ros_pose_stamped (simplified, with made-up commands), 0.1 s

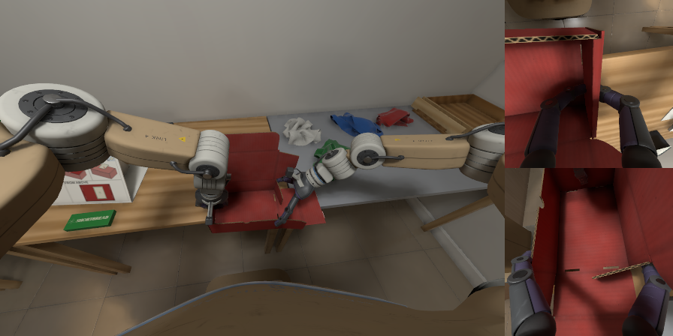R 363 -120 855, 0 69 -73, 98 -14 -13, 126, tips 0 -86 138, 0 83 139. L 373 93 841, 17 17 -97, 3 98 17, 3, tips 0 10 145, 0 -10 144. Base. Head -7 51. Camera 96 -11 1374, 63 -8 -78, -12 -99 0
right_pose: {position: {x: 0.3631, y: -0.1203, z: 0.8552}, orientation: {x: -0.717, y: -0.591, z: -0.235, w: 0.285}}
right_gripper: {position: 0.1261}
right_thumb: {thumb_x: 0.0000, thumb_y: -0.0861, thumb_z: 0.1380}
right_index: {index_x: 0.0000, index_y: 0.0830, index_z: 0.1395}
left_pose: {position: {x: 0.3730, y: 0.0931, z: 0.8408}, orientation: {x: 0.021, y: 0.993, z: 0.086, w: 0.083}}
left_gripper: {position: 0.0032}
left_thumb: {thumb_x: 0.0000, thumb_y: 0.0102, thumb_z: 0.1450}
left_index: {index_x: 0.0000, index_y: -0.0095, index_z: 0.1439}
base: {forward: 0.0000, left: 0.0000, turn_left: 0.000}
head: {pan: -0.123, tilt: 0.884}

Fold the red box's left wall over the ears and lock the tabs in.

right_pose: {position: {x: 0.3633, y: -0.1198, z: 0.8533}, orientation: {x: -0.718, y: -0.591, z: -0.236, w: 0.284}}
right_thumb: {thumb_x: 0.0000, thumb_y: -0.0691, thumb_z: 0.1458}
right_index: {index_x: 0.0000, index_y: 0.0562, index_z: 0.1484}
left_pose: {position: {x: 0.3728, y: 0.0919, z: 0.8358}, orientation: {x: 0.020, y: 0.989, z: 0.122, w: 0.082}}
left_gripper: {position: 0.0000}
left_thumb: {thumb_x: 0.0000, thumb_y: -0.0148, thumb_z: 0.1300}
left_index: {index_x: 0.0000, index_y: 0.0193, index_z: 0.1282}
base: {forward: 0.0000, left: 0.0002, turn_left: 0.001}
